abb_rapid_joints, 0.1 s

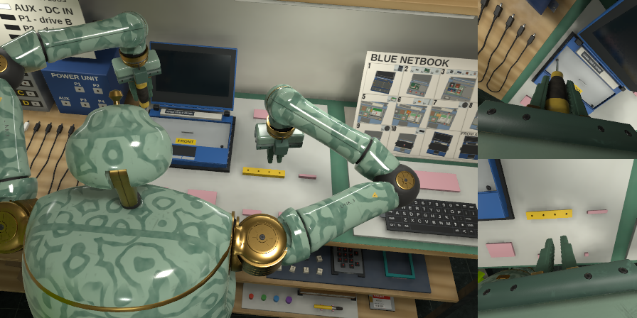R joints 114 66 -79 130 147 -125 99, 412 -271 973, 5 1 -100, 17 -99 0, 13. L joints 140 19 -115 83 155 -101 114, 555 98 1022, 1 1 -100, 47 -88 -1, 29. Torso joints 206. Base. Camera -251 -205 1842, 60 2 -80, 8 -100 3
T_ROB_R: MoveAbsJ [114.0,66.4,-79.4,129.9,146.7,-125.1,99.2], vmax, fine, tool0;
T_ROB_R: g_MoveTo 12.8;
T_ROB_L: MoveAbsJ [139.5,18.7,-115.2,82.7,155.0,-100.9,113.8], vmax, fine, tool0;
T_ROB_L: g_MoveTo 28.8;
Set_torso [205.8];
Set_base [0.0,0.0,0.0];

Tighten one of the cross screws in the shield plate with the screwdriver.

T_ROB_R: MoveAbsJ [113.6,66.4,-79.4,129.9,146.3,-124.9,99.1], vmax, fine, tool0;
T_ROB_L: MoveAbsJ [138.8,18.5,-115.4,82.1,154.9,-100.5,129.0], vmax, fine, tool0;
T_ROB_L: g_MoveTo 0.3;
Set_torso [207.1];
